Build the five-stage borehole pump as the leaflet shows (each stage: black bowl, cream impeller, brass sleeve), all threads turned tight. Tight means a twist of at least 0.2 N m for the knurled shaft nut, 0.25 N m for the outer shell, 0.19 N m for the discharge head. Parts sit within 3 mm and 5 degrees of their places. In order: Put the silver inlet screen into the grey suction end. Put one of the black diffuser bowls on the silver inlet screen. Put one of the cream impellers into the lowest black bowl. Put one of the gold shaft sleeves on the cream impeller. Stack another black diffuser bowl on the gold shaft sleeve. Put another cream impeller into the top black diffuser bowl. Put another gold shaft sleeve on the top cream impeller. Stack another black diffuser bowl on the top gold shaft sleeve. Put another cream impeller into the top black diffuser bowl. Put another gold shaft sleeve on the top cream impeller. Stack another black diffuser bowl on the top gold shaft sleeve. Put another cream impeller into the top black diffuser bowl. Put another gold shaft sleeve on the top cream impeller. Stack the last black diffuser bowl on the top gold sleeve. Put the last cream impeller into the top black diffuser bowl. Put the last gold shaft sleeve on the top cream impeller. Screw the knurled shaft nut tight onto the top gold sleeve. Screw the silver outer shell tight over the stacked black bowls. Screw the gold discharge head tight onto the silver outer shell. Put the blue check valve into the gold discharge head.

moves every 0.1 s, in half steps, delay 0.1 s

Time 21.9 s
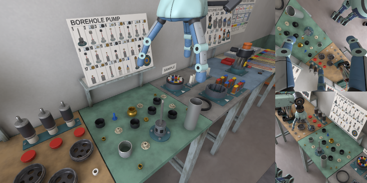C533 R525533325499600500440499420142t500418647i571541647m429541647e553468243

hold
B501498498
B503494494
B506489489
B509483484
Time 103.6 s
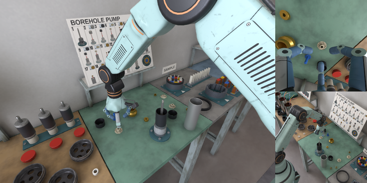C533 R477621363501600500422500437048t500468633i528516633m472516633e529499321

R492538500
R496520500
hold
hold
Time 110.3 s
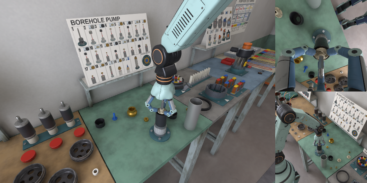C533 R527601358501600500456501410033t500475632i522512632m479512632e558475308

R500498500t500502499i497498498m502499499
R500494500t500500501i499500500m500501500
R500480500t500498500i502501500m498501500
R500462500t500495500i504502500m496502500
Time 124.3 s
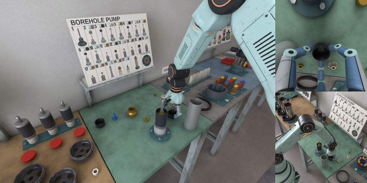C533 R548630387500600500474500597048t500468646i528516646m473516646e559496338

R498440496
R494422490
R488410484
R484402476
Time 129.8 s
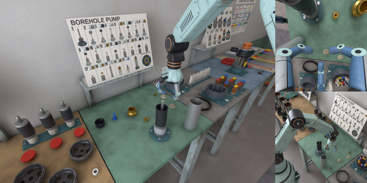C533 R543602390500600498477502597048t500468633i528516633m472516633e562484326

R533576565
R529574558502502500500
R525568548
R517554532
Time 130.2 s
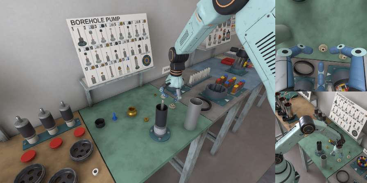C533 R551621406499600499479501598048t500468633i528516633m472516633e563501344

R508540518
R504520508
R502506502
hold
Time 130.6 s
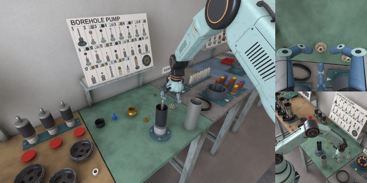C533 R553628409500600499478501598048t500468633i528516633m472516633e563505347

hold
hold
R500526500
R500548500
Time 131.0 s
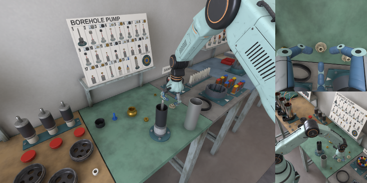C533 R553628409500600500478500598048t500468633i528516633m472516633e563505347

R500546502
R500534502
R500518500
hold
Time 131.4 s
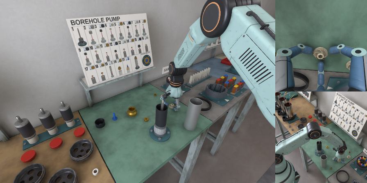C533 R553637409500600499479500598048t500468633i528516633m472516633e563511350

hold
hold
Rt500505500i495498500m505498500
hold
Ri495498500
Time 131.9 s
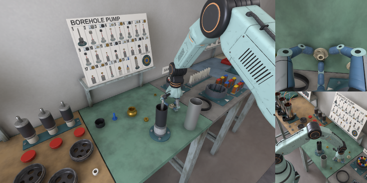C533 R553638409500600500479500598043t500470633i526515633m474515633e562511350

Rt500506500i496497500m504497500
Rt500506500i496497500m504497500
Rt500502500i496497500m504497500
Rt500500498i498498498m502499498
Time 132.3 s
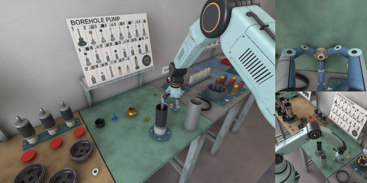C533 R553637409500600500479500598034t500475633i521513634m478513633e562511350

Rt500502497i495497496m505497496
Rt500505497i493496495m507496495
hold
Rm506497497
hold
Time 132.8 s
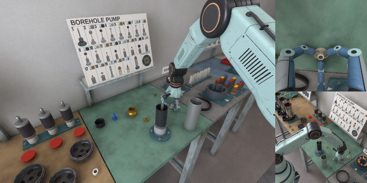C533 R553638409500600500479500598033t500475632i521512632m479512631e562511351

hold
R498484498
R496464496
R492444482500496500500
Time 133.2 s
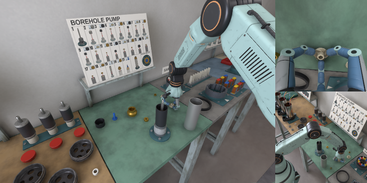C533 R553635409500600500479500598033t500475632i520512632m479512631e562510350

R483432468500492500500
R477424454500490498500
R471420444500486498500
R469422438498484500500
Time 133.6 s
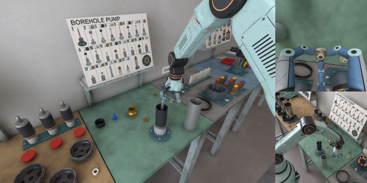C533 R548618400500600501471499596033t500475632i520512632m479512631e561494337

R467422435498482500500
R467426435498482500500m505496498
R467428435498482500500
R465430433498482500500
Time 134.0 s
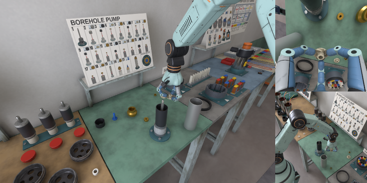C533 R540601385500600501458499591033t500475632i520512632m479512632e561481321

R465430431498482500500
R463432429498484500500
R463438429498486500500i495495497
R467448433498488500500
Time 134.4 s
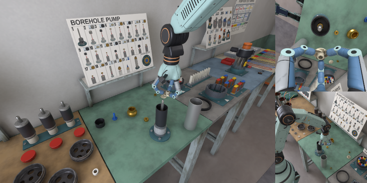C533 R532586369500600501447499585033t500475632i520512632m479512632e564472305

R469458440498490500500
R475480456498494500500
R484500472
R492504486
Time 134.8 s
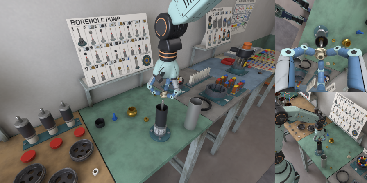C533 R528580360500600500443500582033t500475632i520512632m479512632e565469298

hold
hold
R500500500
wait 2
R498516500504494498500t500505497i496495498m505496497
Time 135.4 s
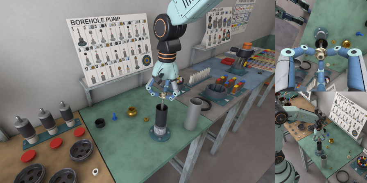C533 R527581359500600500443500582033t500475632i520512632m479512632e565469297

R498532500506490494500
R498536500506492496500
R498532500
R500530500
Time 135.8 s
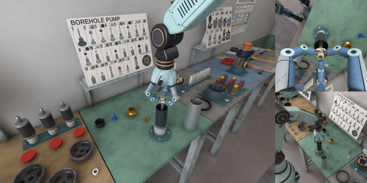C533 R527587359502600503439499579033t500474632i521512632m479512632e564470299

R500530500
R500530500
R500528500
R500518500
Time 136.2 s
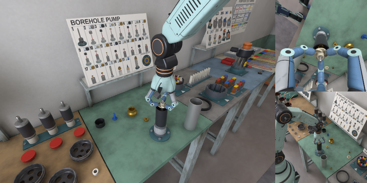C533 R527594359502600504439499579033t500474632i520512632m479511632e561472302

hold
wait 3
Rt500503499i498497499m502498499
R500494500t500501500i499500500m501500500
R500478498t500498500i502501500m498501500
